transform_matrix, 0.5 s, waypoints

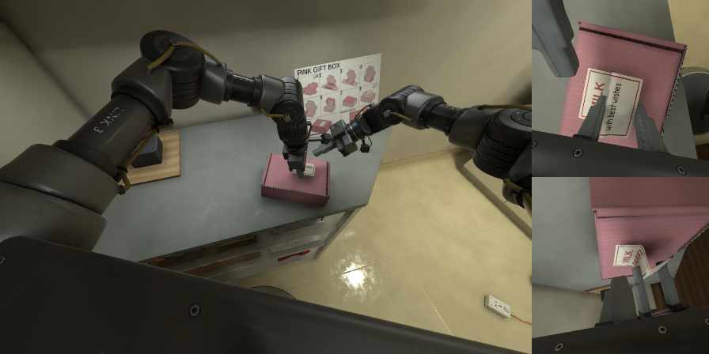R 620 -67 142, -19 71 -67, -96 -27 -1, 0. L 558 -25 111, 9 -25 -96, -100 -1 -10, 36. Base. Head 11 54. Camera 122 14 653, 57 12 -81, 20 -98 0
right matrix: 0.188 -0.964 -0.190 0.620 -0.647 -0.267 0.715 -0.067 -0.739 -0.011 -0.673 0.142; gripper: 0.000
left matrix: -0.019 -0.995 0.094 0.558 -0.967 -0.006 -0.254 -0.025 0.253 -0.096 -0.963 0.111; gripper: 0.036
base: 0.000 0.000 0.000
head: 0.200 0.948

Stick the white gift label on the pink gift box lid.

right matrix: 0.185 -0.963 -0.197 0.613 -0.616 -0.270 0.740 -0.033 -0.765 -0.015 -0.643 0.109
left matrix: -0.029 -0.991 0.129 0.561 -0.968 -0.005 -0.253 -0.025 0.251 -0.132 -0.959 0.110; gripper: 0.027
head: 0.198 0.948
